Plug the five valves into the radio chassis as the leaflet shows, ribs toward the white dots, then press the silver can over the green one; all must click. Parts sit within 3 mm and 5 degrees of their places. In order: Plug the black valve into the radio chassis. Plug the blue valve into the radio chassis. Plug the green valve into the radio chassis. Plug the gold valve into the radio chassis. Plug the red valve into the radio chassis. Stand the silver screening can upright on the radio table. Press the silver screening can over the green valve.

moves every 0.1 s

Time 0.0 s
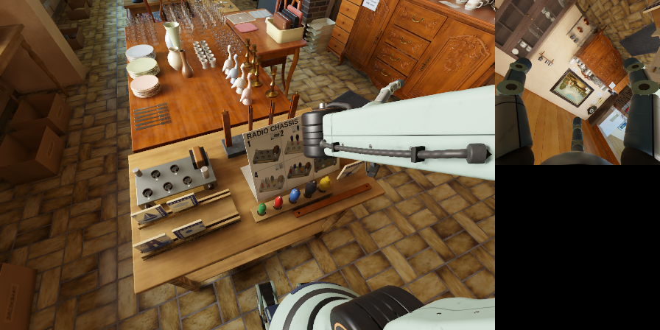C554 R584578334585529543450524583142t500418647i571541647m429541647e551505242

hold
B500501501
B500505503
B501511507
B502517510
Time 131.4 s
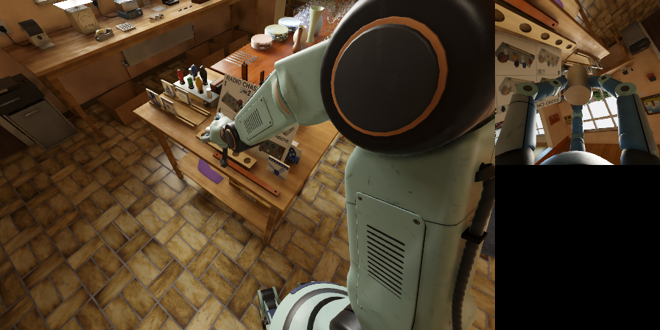C554 R472624373459563566426435516037t500474645i523513646m477514646e529519283

hold
hold
hold
B501501499
B501503498
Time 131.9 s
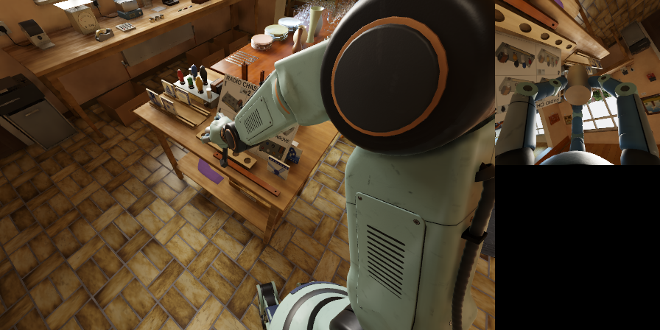C554 R472624373459563566426435516037t500474645i523513646m477514646e529519284

B502505498
B503507497
B504509495
B505511494
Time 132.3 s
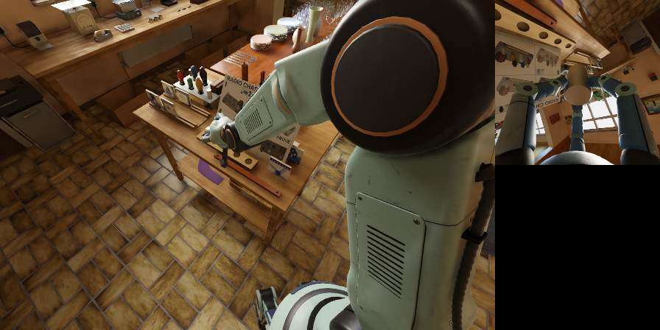C554 R472624373459563566426435516037t500474645i523513646m477514646e529519284

B506512493
B507514492
B508516491
B508517491
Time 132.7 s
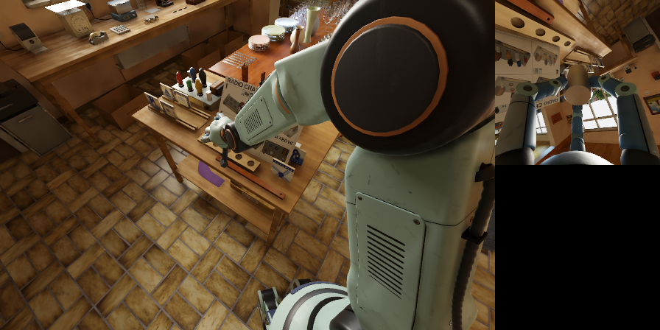C554 R472624373459563566426435516037t500474645i523513646m477514646e529519284

B509519490
B510521489
B510523488
B511524487
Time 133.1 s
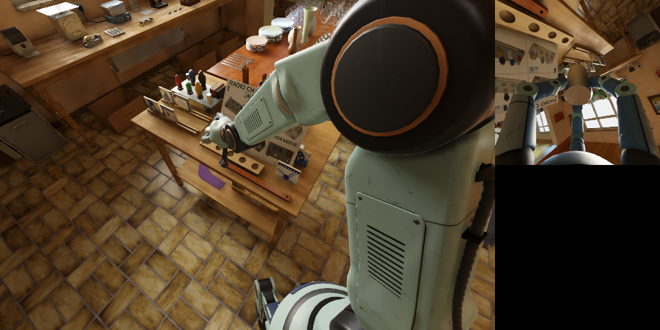C554 R472624373459563566426435516037t500474645i523513646m477514646e528519284

B512525486
B513527485
B513528484
B514529484
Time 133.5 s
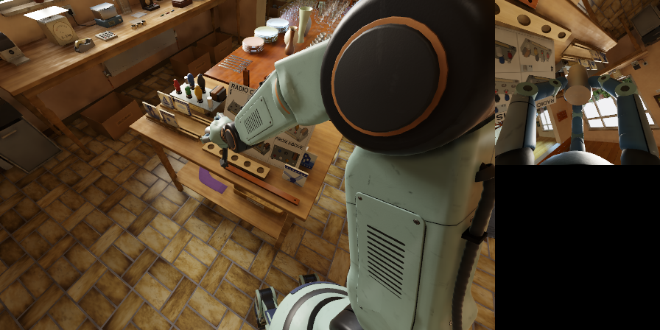C554 R472624373459563566426435516037t500474645i523513646m477514646e529519283

B515531484
B515532483
Ri479490491m522491490 B516533482
B516534481
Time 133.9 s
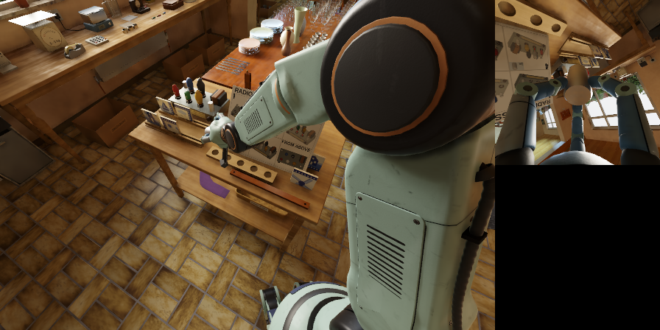C554 R472624373459563566426435516037t500474645i523513646m477514646e527519284

B516534481
B517535481
Ri477490489m521489490 B518536480
B518538479
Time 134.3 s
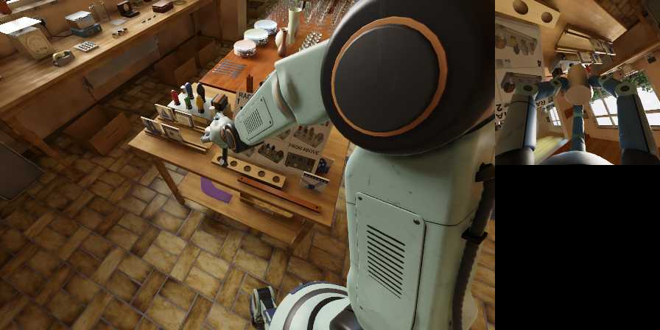C554 R472624373459563566426435516037t500475645i524514646m477515646e529519284

B518539479
B518539479
B519539479
B519539479
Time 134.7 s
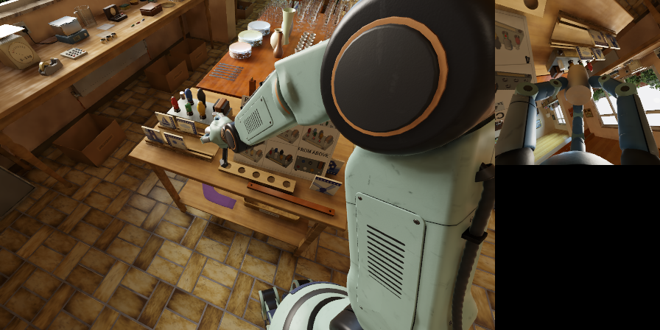C554 R472624373459563566426435516037t500475645i524514646m477515646e529519284

B519539479
B519540478
B519540478
B519540478
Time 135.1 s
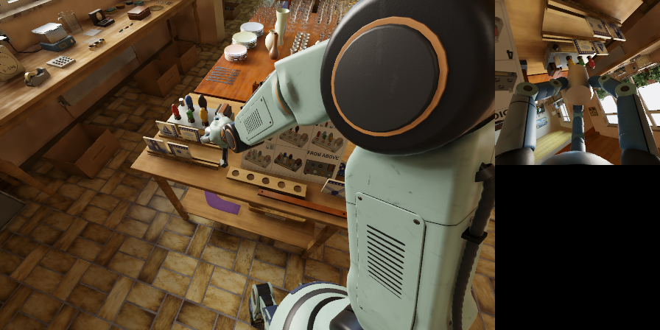C554 R472624373459563566426435516037t500475645i524514646m477515646e529519284

B520540478
B519540478
B519539479
B519539479
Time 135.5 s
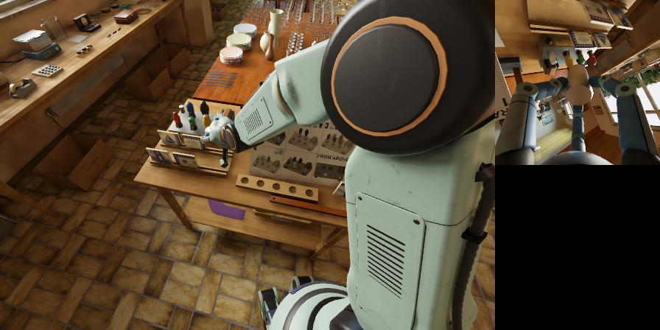C554 R472624373459563566426435516037t500475645i524514646m477515646e529519284

B519539479
B518538479
B518537479
B518537480
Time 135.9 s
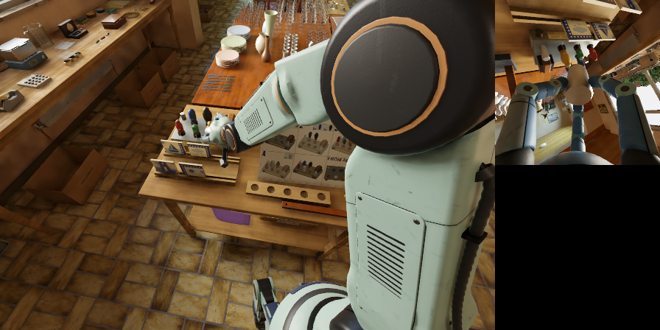C554 R472624373459563566426435516037t500475645i524514646m477515646e529519284

B517537480
B517536480
B517534481
B516533482
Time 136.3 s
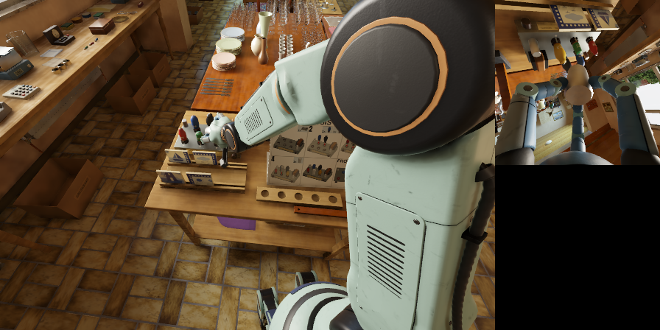C554 R472624373459563566426435516037t500475645i524514646m477515646e529519284

B515533483
B515531483
B515530483
B514529484
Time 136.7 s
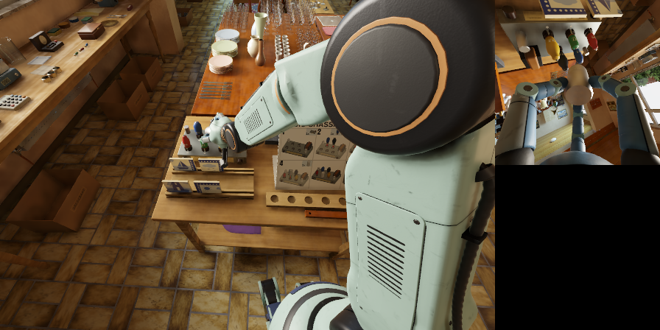C554 R472624373459563566426435516037t500475645i524514646m477515646e529518284

B513528485
B512527486
B511525487
B511523487
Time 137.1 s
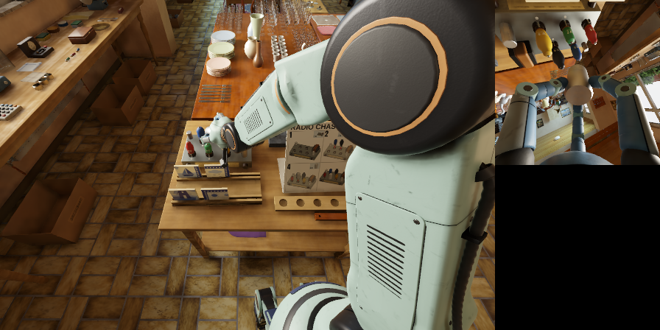C554 R472624373459563566426435516037t500475645i524514646m477515646e529519284

B511522488
B510520489
B509519490
B508517491
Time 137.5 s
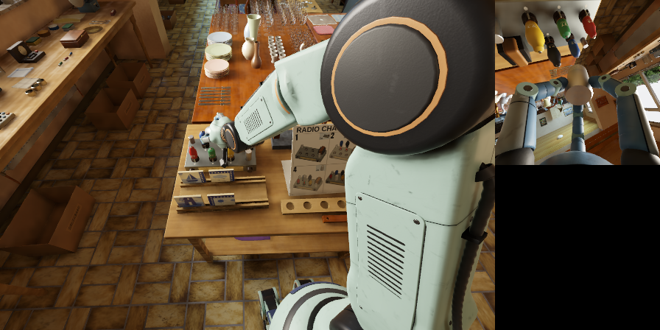C554 R472624373459563566426435516037t500475645i524514646m477515646e529519283

B507515492
B506513492
Rt500514494i476491489m521489490 B505512493
B504510495
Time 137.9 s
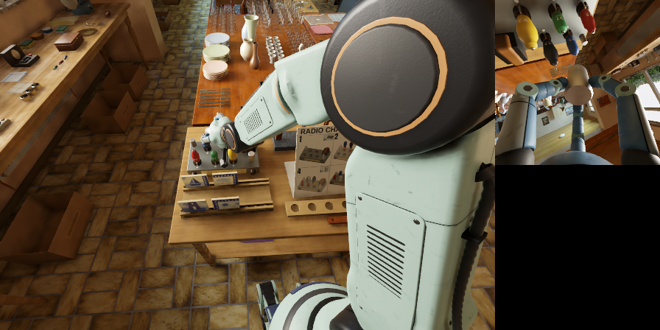C554 R472624373459563566426435516037t500475645i524514646m477515646e528519284

B504508496
B503506497
B502504497
B501503498
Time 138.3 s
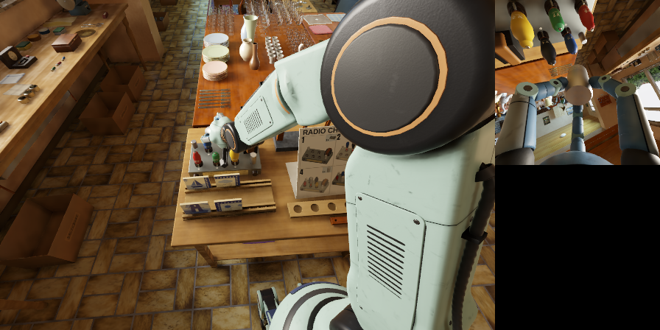C554 R472624373459563566426435516037t500475645i523515646m477514646e529519283

hold
hold
hold
R497500505495500497500i477489489m522490490
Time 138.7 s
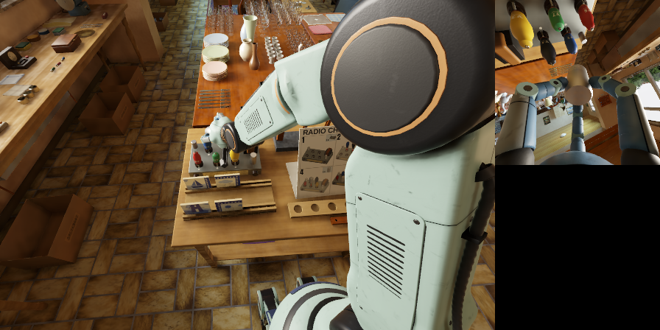C554 R472624373459563566426435516037t500475645i523515646m477514646e529519283

R492500511490499494500
R490501514484499492500
R490503514479500490500
R491505513476501488500
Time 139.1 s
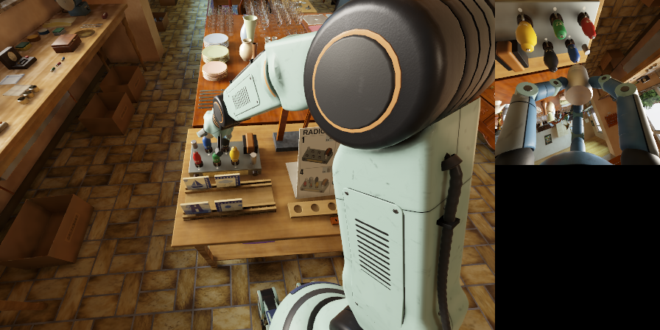C554 R469626379467581549419449529037t500475645i523514646m477514646e526522288

R492508512475501487500
R493512510475501486500
R493516509476501485500
R494520507480500485500
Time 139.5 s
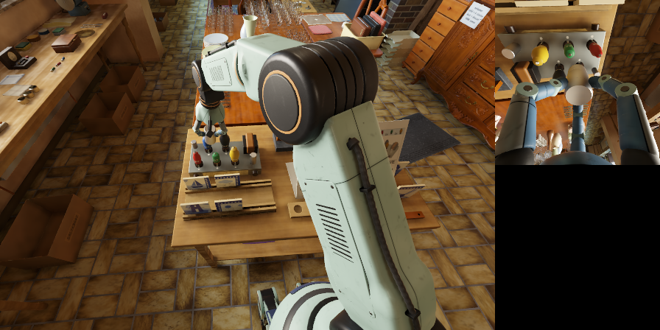C554 R466631382487598515412482544037t500475645i523514646m477514646e516538303

R496522505485499486500
R498520502491499491500
R499516501
R500508500
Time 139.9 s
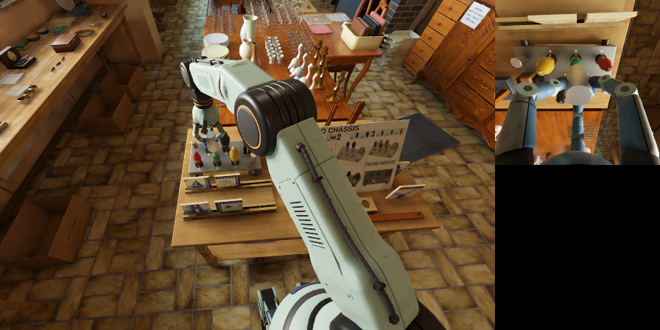C554 R465640383500600500411500545037t500475645i523514646m477514646e509554311

hold
R500500500
hold
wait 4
R501500501
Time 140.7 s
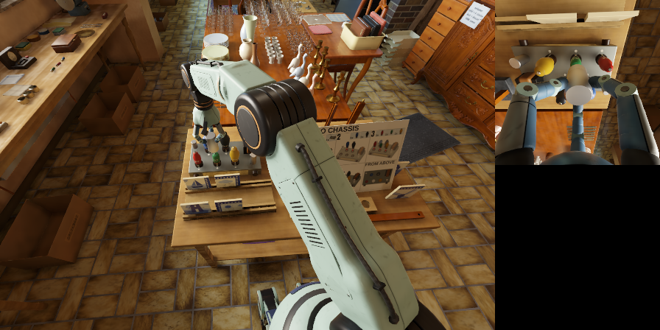C554 R465641383500600500411500545037t500475645i523514646m477514646e509554311

hold
R500500500
hold
hold
R503508498500500501500
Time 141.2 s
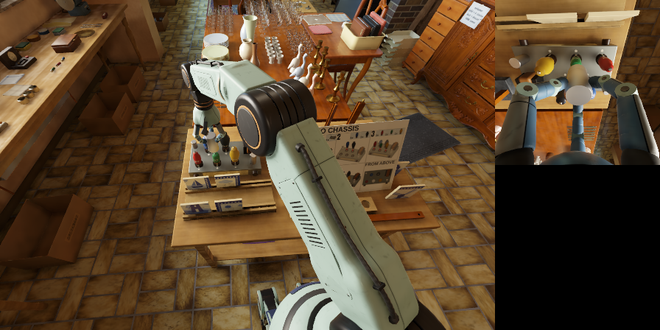C554 R466641383500600500411500545037t500475645i523514646m477514646e509554311

R506516496500500502500
R504519497
R501520500
R499526500
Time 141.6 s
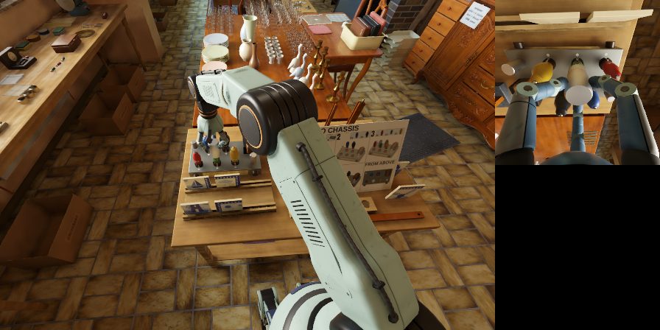C554 R467650382498600500411498545037t500475645i523514646m477514646e510555312

R499529500
R500526500i477488489m523491490
R501521500
R500515500
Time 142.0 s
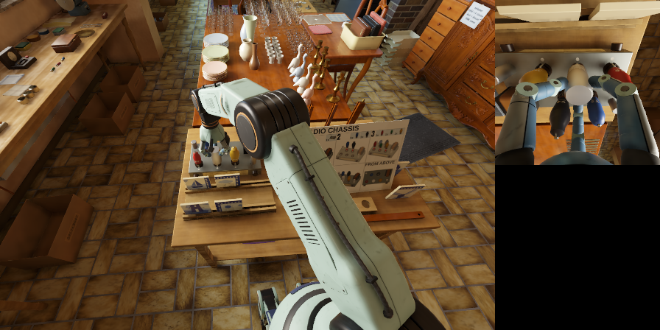C554 R467661382498600500411498545037t500475645i524514646m477515646e509560314

R500512500
R500511500
R500509501
R500505501
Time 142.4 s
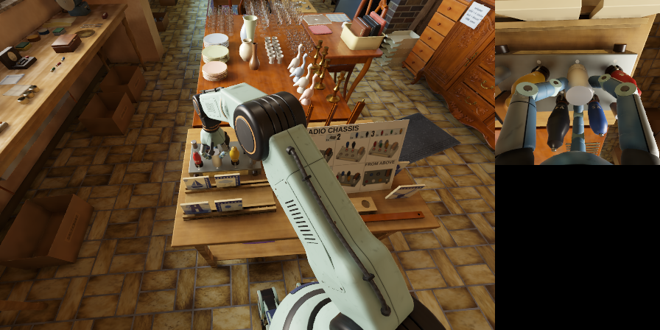C554 R467665382498600500411498545037t500475645i524514646m477515646e508562315

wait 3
Rt500513495i476490489m522489490
hold
hold
R500506500
R500508500
R500509501
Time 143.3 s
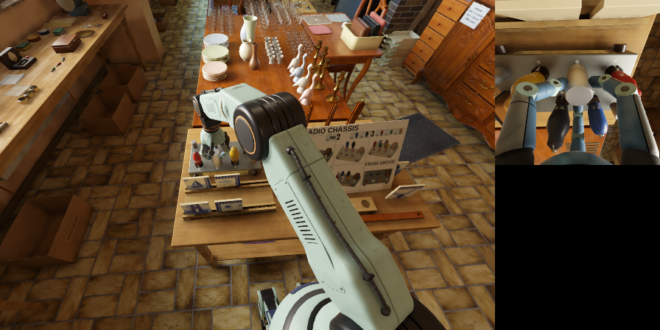C554 R467665383498600500411498545037t500475645i524514646m477515646e508562316

R500510501500500500500
R500511500
Ri478487490m520487490
hold
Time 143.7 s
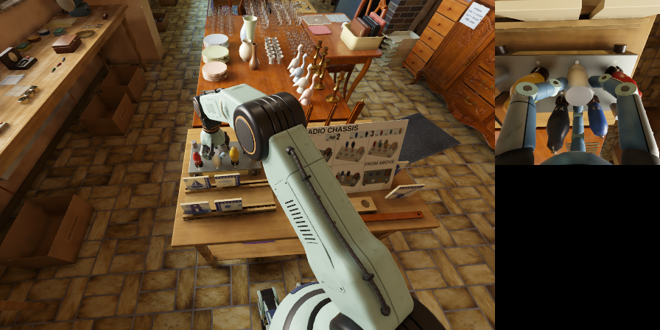C554 R467665383497600501411497545037t500475645i524513646m477514645e508562316

hold
R501506501
R501501501
R501499501
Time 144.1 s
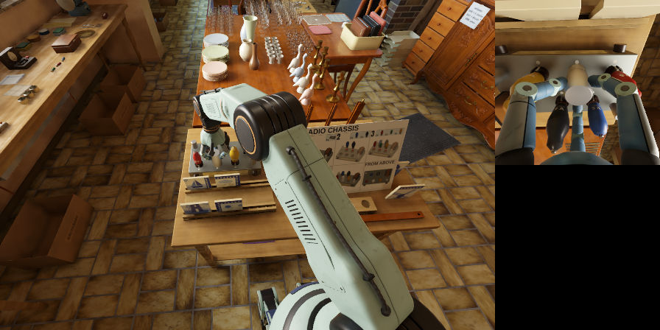C554 R467665382498600500411498545037t500474645i524512646m477513645e508562315

R501497501
R501496501
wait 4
R501498501t500508497i488494495m510494496
R501499501t500499500i499500500m501500500
Rt500498500i502501500m498501500
